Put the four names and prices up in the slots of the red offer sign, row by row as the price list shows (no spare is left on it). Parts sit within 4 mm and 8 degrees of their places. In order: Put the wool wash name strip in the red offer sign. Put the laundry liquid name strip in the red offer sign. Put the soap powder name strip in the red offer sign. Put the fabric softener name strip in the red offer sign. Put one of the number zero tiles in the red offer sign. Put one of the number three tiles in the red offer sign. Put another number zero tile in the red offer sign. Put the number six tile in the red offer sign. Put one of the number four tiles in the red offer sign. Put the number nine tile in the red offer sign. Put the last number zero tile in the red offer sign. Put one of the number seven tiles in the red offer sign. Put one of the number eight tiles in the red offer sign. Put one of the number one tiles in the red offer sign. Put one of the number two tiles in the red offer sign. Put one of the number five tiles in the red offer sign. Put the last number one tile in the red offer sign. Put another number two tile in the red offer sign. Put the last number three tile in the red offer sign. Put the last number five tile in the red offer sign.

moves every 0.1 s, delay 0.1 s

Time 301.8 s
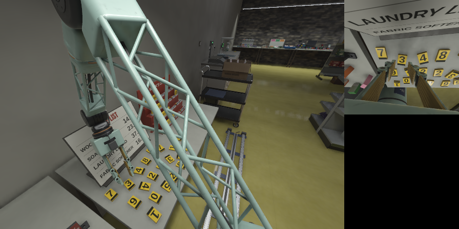C530 R440650355533590471566500575048e463478333 E477532

R500503501
R500506500
R500512500
R500515500
R500516500
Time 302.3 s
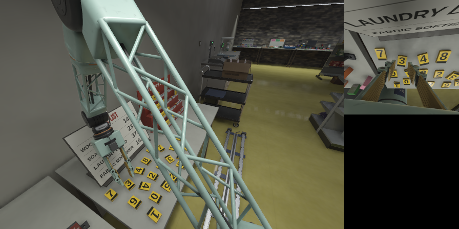C530 R440652355533590471566500575048e461479335 E477532

R500513500
R500508500
R500504500
hold
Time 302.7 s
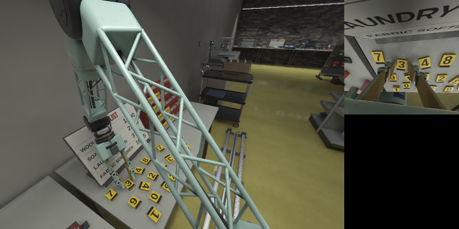C530 R440658355533590471566500575048e459482337 E477532

hold
hold
R500500500500500500488
hold
hold
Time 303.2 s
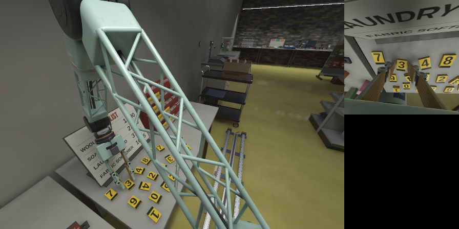C530 R440658355533590471566500575048e459482337 E477532

hold
hold
hold
R500497500
R500494501
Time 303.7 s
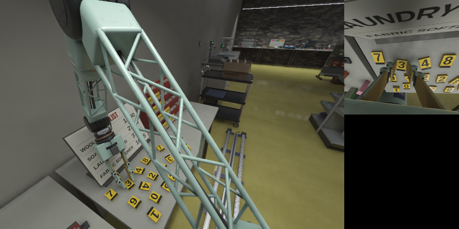C530 R440658355533590471566500575038e459482337 E477532

R504489503501500501500
R511485507502499502500
R521480514503499505500
R531479522505499507500
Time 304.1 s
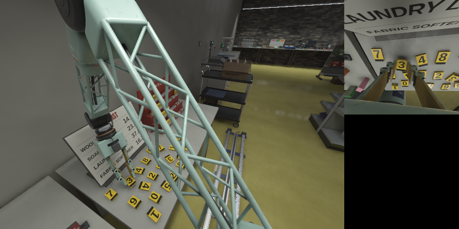C530 R443653357531591473565500576038e463479335 E477532

R541479531507499510500
R547482537508498511500
R549484541509498512500
R546485542509498512500
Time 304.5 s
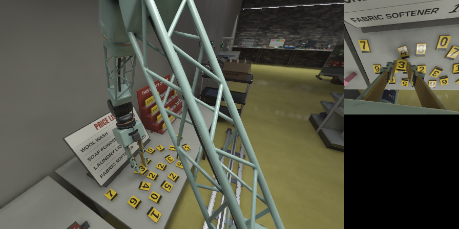C530 R460645370517597482564503577038e483467333 E477532

R544486543510498512500
R541487545510498511500
R538488546510498511500
R535488548510498511500
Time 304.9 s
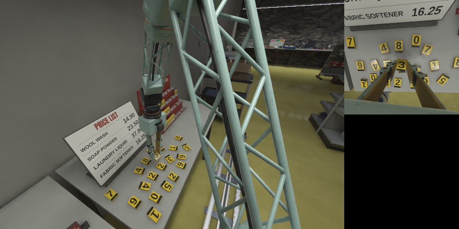C530 R478639388498600494561506579038e506458333 E477532

R534489548510499511500
R530490547510499510500
R527491547510499510500
R523492548509498510500
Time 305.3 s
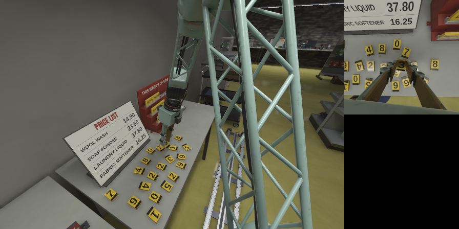C530 R491635407481598506558506581038e522456335 E477532

R522492550509498511500
R520493552510499512500
R520492558511499513500
R518492563511499514500
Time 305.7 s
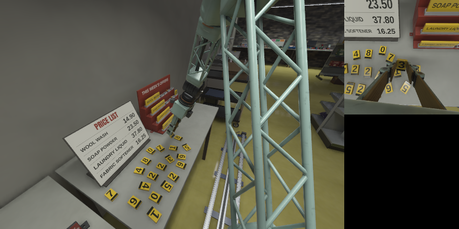C530 R500631427465592516555506583038e534459342 E477532

R515492568511499514500
R512492568512499515500
R508493569512499515500
R506494570512499515500
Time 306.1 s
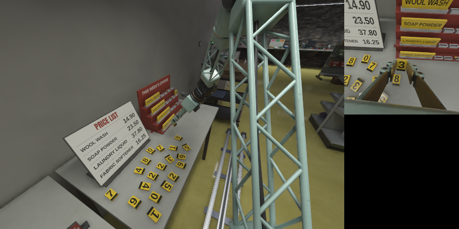C530 R507628454448581526552505585038e546467355 E477532

R502494570512499515500
R499495569512499515500
R496496570511500515500
R494497569511500515500
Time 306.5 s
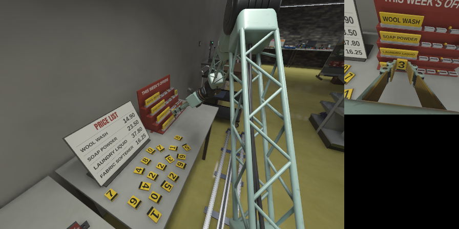C530 R508626479435569533548504587038e555481372 E477532

R492499565511500514500
R491500558510500513500
R491503546508501511500
R493507534507502508500
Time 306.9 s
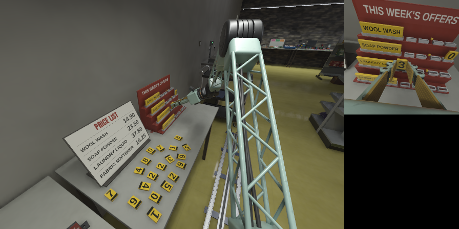C530 R506626508423551538545502589038e559500388 E477532

R495509519505502505500
R496509509
R497506503502501502500
R498504501
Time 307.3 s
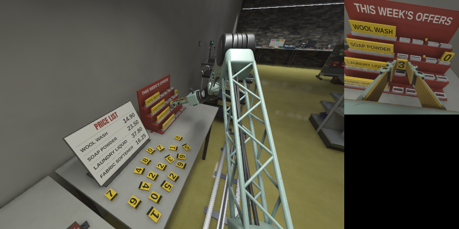C530 R505629515420545540545500589038e560510395 E477532

R499503500501501501500
R499501500
hold
hold
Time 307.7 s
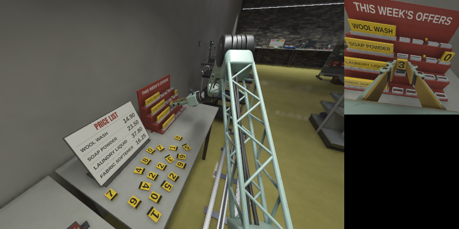C530 R504630515420544542546500589038e560511396 E477532

R500501500
R500503500
R500506500499500500500
R500508500
R500509500
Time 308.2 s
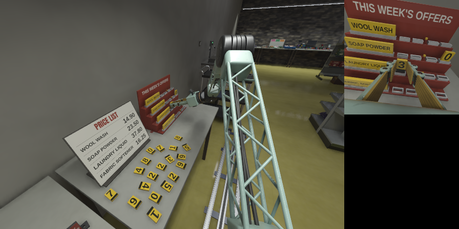C530 R504631515420544541546500589038e560511396 E477532

R500509500
R500509500
R500508500
R500507500
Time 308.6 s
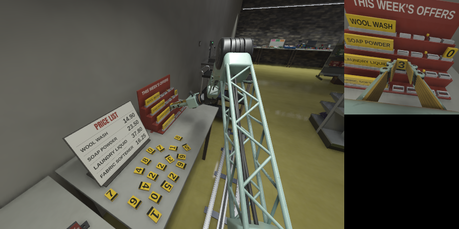C530 R504635515420544541546501589038e561514398 E477532

R500505500
hold
hold
R500502500499500500510
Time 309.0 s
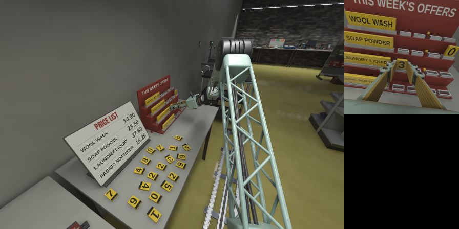C530 R504636515420544541546501589038e561515399 E477532

hold
hold
hold
hold
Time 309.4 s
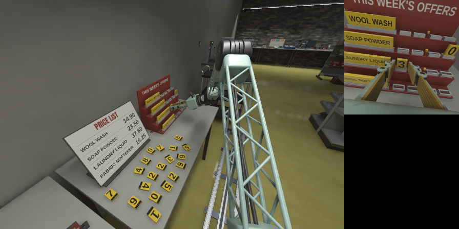C530 R504637515420544541546501589048e561515399 E477532

hold
R501499499
R503497499
R506494496
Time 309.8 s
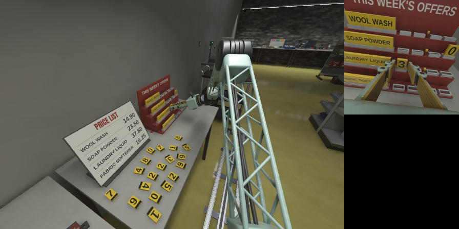C530 R504637515420544541546501589048e561515399 E477532

R509492493500500499500
R510490485499500497500
R509490475498500495500
R504491463496500492500
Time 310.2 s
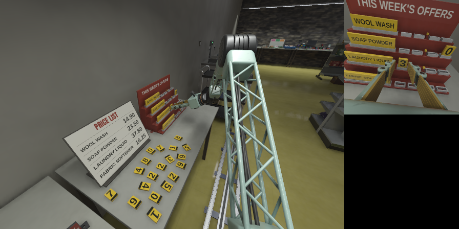C530 R508633511421546541547501588048e562511396 E477532

R499495452494499489500
R493498443492499486500
R489501437490499483500
R486503434489498482500
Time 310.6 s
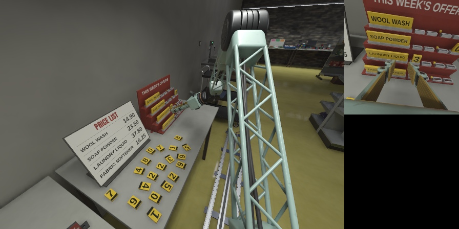C530 R507632490430560538548500588048e559494384 E477532

R486504433489498482500
R487504434489498482500
R486503433489498481500
R486504434489498481500
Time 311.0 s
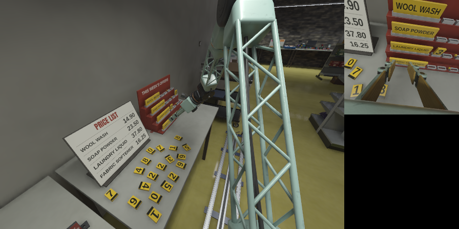C530 R502633463446579530548500588048e547476367 E477532

R485505434489498481500
R486505436489499482500
R486504439489499483500
R487505442490499484500
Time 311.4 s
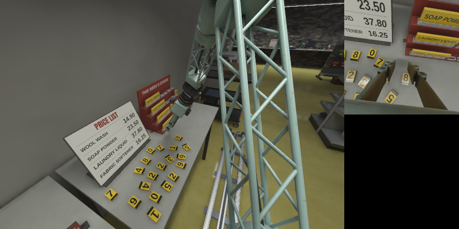C530 R496635436467592519547499588048e534464351 E477532

R487506443490499484500
R487505442490499484500
R486505441490499484500
R486506439489499484500
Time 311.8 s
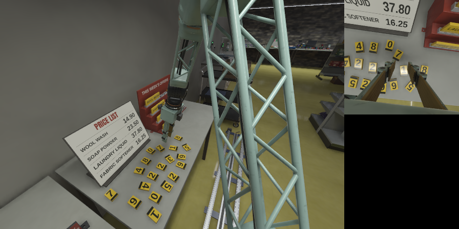C530 R491637412487599508547499588048e522458339 E477532

R486507437489499483500
R486507435489500482500
R486506434489500482500
R486507435489500483500
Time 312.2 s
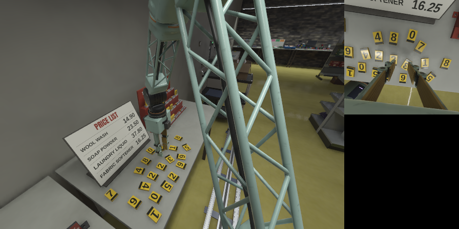C530 R485640386510599496547499588048e509457332 E477532

R486508434489500483500
R485508434489500483500
R486509436489500484500
R488509440489500485500
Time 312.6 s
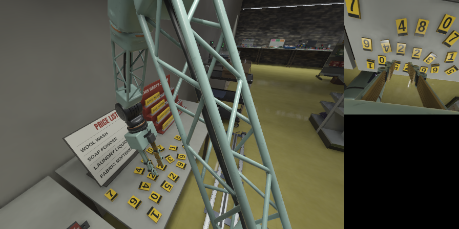C530 R479642359533593485546498589048e491460327 E477532

R490511450491501487500
R491512461492501490500
R495511475494501494500
R497511487495501497500
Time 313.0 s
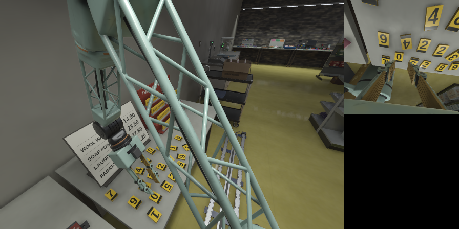C530 R476647340549584477545498589048e473468326 E477532

R499507494
R499506498
hold
hold
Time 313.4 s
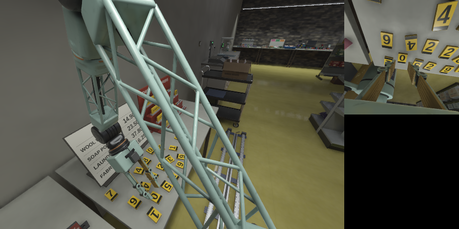C530 R475650338550582474546500589048e467472328 E477532

hold
R500503500
R500507500
R500512500501500500500
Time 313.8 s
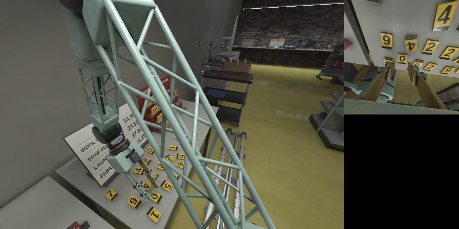C530 R475651338550583474546501589048e468472329 E477532

R500515500
R500515500
R500512500
R500508500
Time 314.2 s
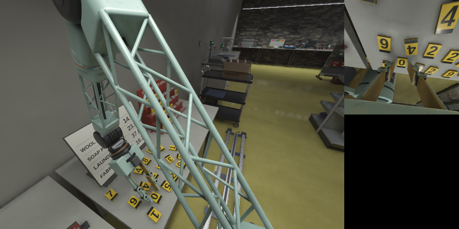C530 R475656338550583474546500589048e464476331 E477532

R500505500
hold
hold
R500500500500501501489
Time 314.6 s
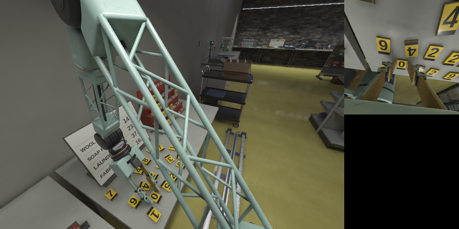C530 R475658338550583474546500589048e463477332 E477532

hold
hold
hold
R500500500500499500497
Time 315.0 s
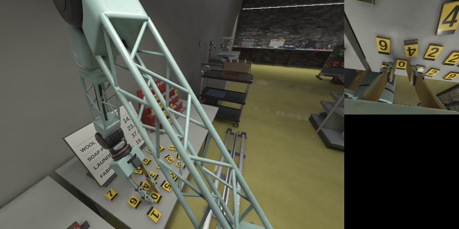C530 R475658338549583474547500588038e463477333 E477532

hold
R500500500500500500496
R500500500500500500508
hold
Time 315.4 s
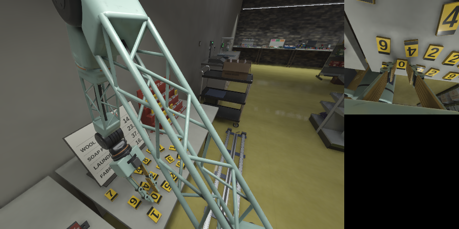C530 R475658338549583474546500589037e463477332 E477532

hold
hold
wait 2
R500497500
R500494501
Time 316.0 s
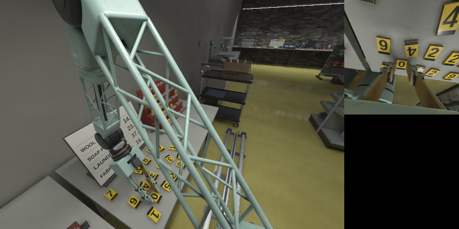C530 R475658338549583474546500589038e463477332 E477532

R502490505501500501500
R504486511501500502500
R508481521502501504500
R512480532503501506500
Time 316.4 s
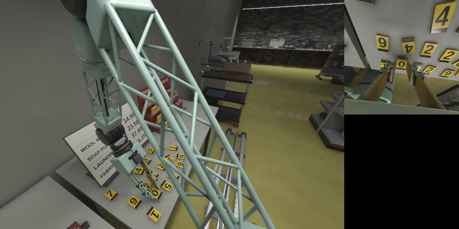C530 R476653341547585475546500589038e467473331 E477532

R517481544505500508500
R519484554506499509500
R520485560507499510500
R521486562508499510500
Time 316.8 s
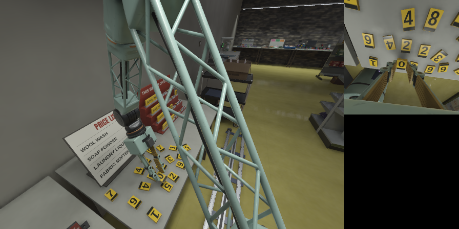C530 R483646360535591479547502588038e485465333 E477532

R521486562509499511500
R520487563509499511500
R520488564509500511500
R519489564509500511500
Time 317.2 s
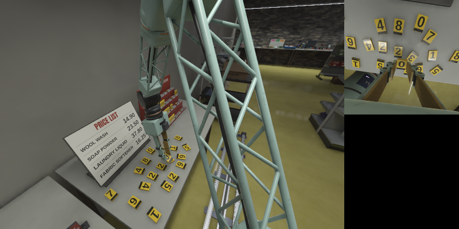C530 R492640386519597487547502588038e503461336 E477532

R519489564509500511500
R518489564509500511500
R517490565508500511500
R517490565508500511500
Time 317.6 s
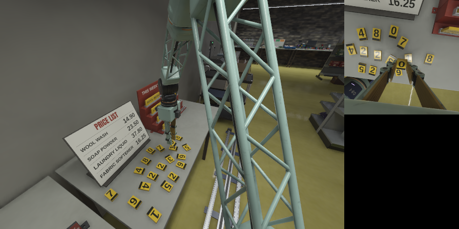C530 R500635412503600496547502588038e517460341 E477532

R517491565509500511500
R516492565509500512500
R515492565509500512500
R515493566509500512500
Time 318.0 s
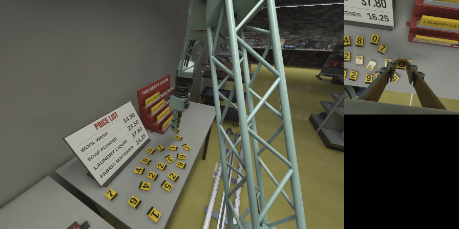C530 R507631438487599505546502589038e528464350 E477532

R514493566509501512500
R514494566509501513500
R513495566509501513500
R512495567509501513500
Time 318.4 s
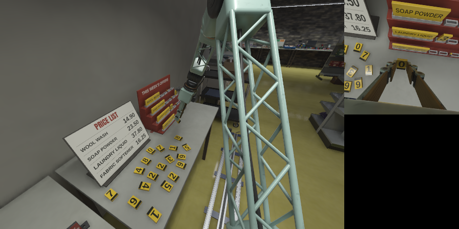C530 R513628465471595513546502589038e539471361 E477532

R511496567509501513500
R511496567509501513500
R510497567509501513500
R509497567509501513500
